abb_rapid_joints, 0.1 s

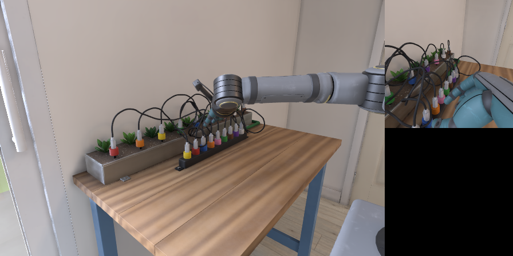R joints 72 86 89 111 -143 88 146, 574 -179 156, 69 -4 -72, 0 -100 5, 16, tips 12 19 105, 13 60 106, 5 36 62. Torso joints 546. Base. Camera 144 366 354, 65 -70 -30, -73 -68 -1
MoveAbsJ [71.6,85.6,89.4,111.0,-143.1,87.5,146.0], vmax, fine, tool0;
g_MoveTo 16.4;
Set_thumb [12.3,19.1,104.6];
Set_index [12.8,59.9,105.7];
Set_middle [5.3,36.3,62.4];
Set_torso [545.6];
Set_base [0.0,0.0,0.0];

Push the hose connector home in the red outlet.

MoveAbsJ [81.1,82.6,97.5,123.1,-136.7,92.8,144.1], vmax, fine, tool0;
g_MoveTo 37.9;
Set_thumb [12.3,2.1,104.6];
Set_index [12.8,76.9,105.7];
Set_middle [5.2,36.2,61.7];
